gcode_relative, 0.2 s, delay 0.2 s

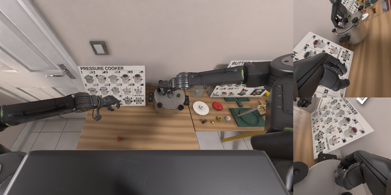R 480 -98 159, -1 -1 -100, 73 69 -2, 17, tips 11 26 104, 20 56 105, 5 55 105, -8 34 48, -18 34 44. L 376 186 153, 0 -1 -100, -71 71 0, 16, tips 13 -25 105, 20 -54 106, 6 -54 106, -8 -33 56, -18 -33 50. Base. Head 0 58. Camera 123 -1 680, 53 0 -85, 0 -100 0

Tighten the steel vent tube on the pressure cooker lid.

T1 G91 G1 X-0.1 Y0.0 Z-0.4 A-0.2 B-0.1 C-15.3 S1.3
T1 M100 (thumb) 0.0 1.1 -0.1
T1 M100 (ring) -0.9 0.7 -0.6
T2 G91 G1 X0.0 Y0.0 Z0.0 A0.0 B0.0 C0.0 S16.3
